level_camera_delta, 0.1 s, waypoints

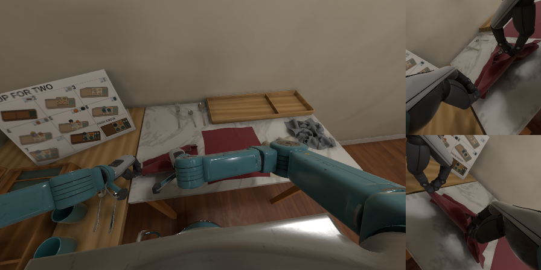R -100 499 222, -10 99 -1, -33 -3 94, 0, tips 14 46 122, 20 54 125, 5 53 124. L -250 500 196, 7 100 0, -4 1 -100, 0, tips 13 -49 120, 21 -50 124, 4 -53 124. Base. Camera 1402, 0 79 61, 100 0 0

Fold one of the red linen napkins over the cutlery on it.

R501503497500500500500t505525486i499479490m500490495 L501502495500499500500t506478487i498516491m501508496 B500500500
